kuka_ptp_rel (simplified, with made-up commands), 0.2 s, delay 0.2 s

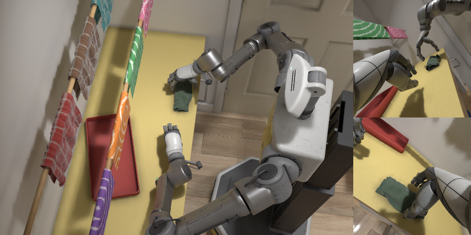R joints 15 56 -38 137 25 -77 51, 506 -250 819, 0 0 -100, 97 22 0, 87, tips 10 0 134, 25 103 136, 6 102 136, -12 103 131. L joints 61 52 -102 108 -82 -29 149, 491 -15 817, 31 -59 -74, -35 66 -67, 16, tips 16 -35 134, 25 -67 136, 6 -67 135, -11 -67 131. Torso joints 675. Base. Camera 265 745 2441, 13 -46 -88, -96 -27 0

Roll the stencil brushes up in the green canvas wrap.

R: PTP_REL {A1 -0.22, A2 -0.28, A3 -0.26, A4 -0.32, A5 -0.50, A6 0.28, A7 -0.09}
L: PTP_REL {A1 0.00, A2 -0.03, A3 0.01, A4 0.01, A5 0.09, A6 0.00, A7 -0.11}
L: GRIP(15.9)
